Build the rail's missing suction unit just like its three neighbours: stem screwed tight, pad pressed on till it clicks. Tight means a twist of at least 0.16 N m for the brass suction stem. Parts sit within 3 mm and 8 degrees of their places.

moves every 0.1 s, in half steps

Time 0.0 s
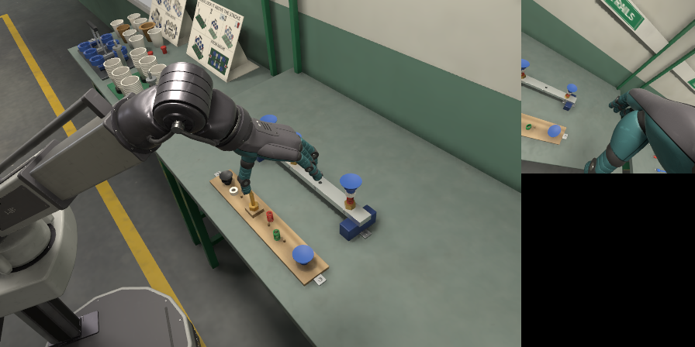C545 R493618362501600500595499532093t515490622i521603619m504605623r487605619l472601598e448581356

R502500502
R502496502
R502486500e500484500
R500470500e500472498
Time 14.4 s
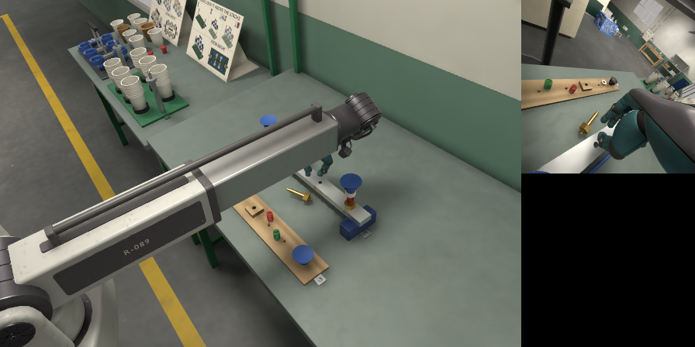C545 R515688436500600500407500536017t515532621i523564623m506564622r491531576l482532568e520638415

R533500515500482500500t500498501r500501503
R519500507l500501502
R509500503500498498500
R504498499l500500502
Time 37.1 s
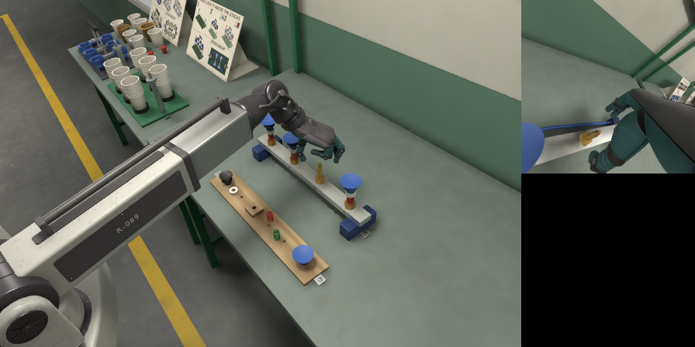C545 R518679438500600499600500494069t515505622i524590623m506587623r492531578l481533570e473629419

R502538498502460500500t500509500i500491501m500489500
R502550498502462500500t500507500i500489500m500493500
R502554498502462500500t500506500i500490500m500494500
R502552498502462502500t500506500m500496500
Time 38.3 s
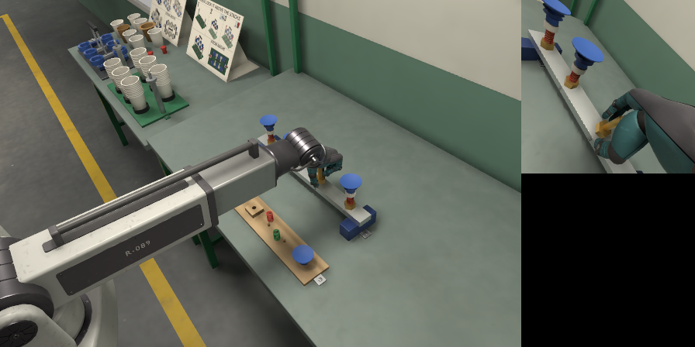C545 R518697438501600499546501589037t515522622i524573623m506573623r492531578l481533570e488645398

R502498498502404502500
R502498498503404504500
R502498500501404504500
R504498499500406502500
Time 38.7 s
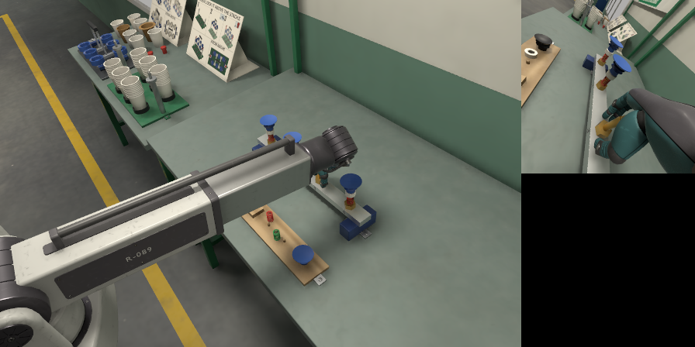C545 R518697438501600500475500597036t515522622i524573623m506573623r492531578l481533570e507645400

R504500497500404502500
R502500498499404504500
R502500498499404504500
R502498498498412502500
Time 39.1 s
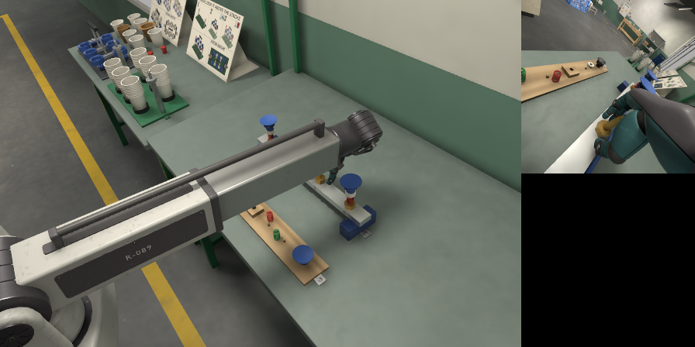C545 R518697438501600501417500556036t515522622i524573623m506573623r492531578l481533570e522645412

R502498498498446502500
R500498500496480503500
hold
hold
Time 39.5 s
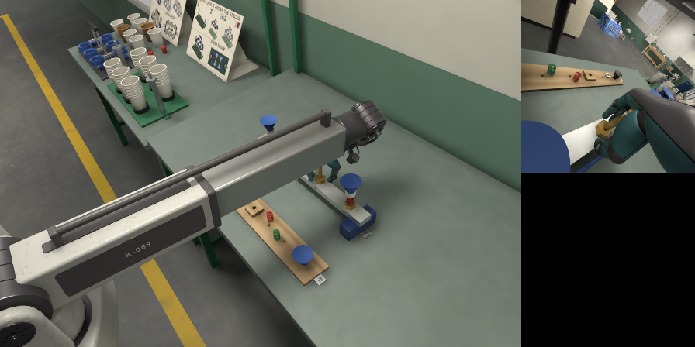C545 R518697438500600500406500534036t515522622i524573623m506573623r492531578l481533570e525645419

R502500498500500500500
hold
Rt500504500i500494500m500496500
R502498498500502500500t500507500i500492500m500494500
Rt500505500i500492500m500494500
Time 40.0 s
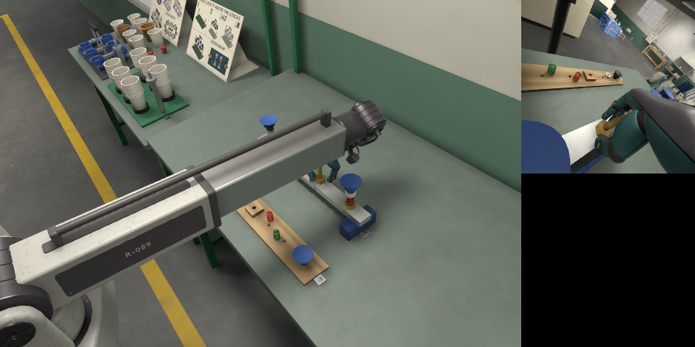C545 R518697438500600500406500535029t515525622i524568623m506570623r492531578l481533570e525645419

R502500498500502500500t500505500i500494500m500494500
R502500498500502500500t499504500i500497500m500499500
R502500498500504500500t499504500
R504500497500526500500t501511496i499491498m500493497r500500498l501500499
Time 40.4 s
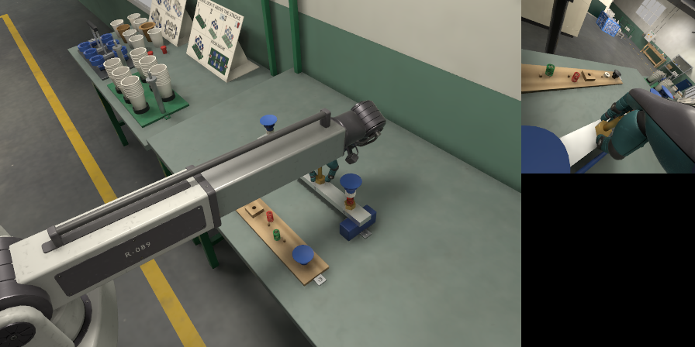C545 R518697438500600500407500537023t515529623i524566623m506568624r492531578l481533570e524645418

R502500498500566500500t503522491i498485496m499486494r500499496l501499496
R502500498500596500500t504526488i497481495m499484494l502499496
R502500498500606500500t504524490i497482495m500487495r500499496l502499496
R502500498500606498500r500499496l502500496
